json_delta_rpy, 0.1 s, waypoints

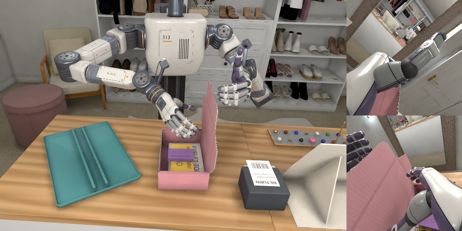R 593 23 190, 8 87 -49, 100 -10 0, 96, tips 16 -21 118, 21 115 119, 4 115 120, -13 115 117, -28 113 96. L 650 81 326, 42 -91 -5, -91 -42 -2, 0, tips 116 -41 50, 21 -54 126, 4 -54 125, -13 -55 121, -26 -59 109. Base. Camera 1300 -114 629, -86 8 -51, 8 100 2

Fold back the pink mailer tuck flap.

{"right": {"position": {"x": -0.6, "y": 18.1, "z": 34.0}, "rotation": {"roll": 15.0, "pitch": -1.5, "yaw": -0.1}, "thumb": {"thumb_x": -1.1, "thumb_y": -1.0, "thumb_z": 0.0}, "index": {"index_x": -0.1, "index_y": 0.2, "index_z": 0.3}, "middle": {"middle_x": 0.0, "middle_y": 0.0, "middle_z": -0.1}, "ring": {"ring_x": 0.0, "ring_y": 0.1, "ring_z": -0.1}, "little": {"little_x": 0.0, "little_y": 0.4, "little_z": 0.6}}, "left": {"position": {"x": -1.3, "y": -15.9, "z": 0.0}, "thumb": {"thumb_x": 0.0, "thumb_y": -0.1, "thumb_z": 0.1}, "index": {"index_x": 0.1, "index_y": -0.3, "index_z": 0.2}, "middle": {"middle_x": 0.0, "middle_y": 0.1, "middle_z": 0.0}, "ring": {"ring_x": 0.0, "ring_y": 0.2, "ring_z": -0.1}, "little": {"little_x": 4.2, "little_y": 0.5, "little_z": -0.3}}, "base": {"forward": -0.1, "left": -0.7, "turn_left": 0.0}}
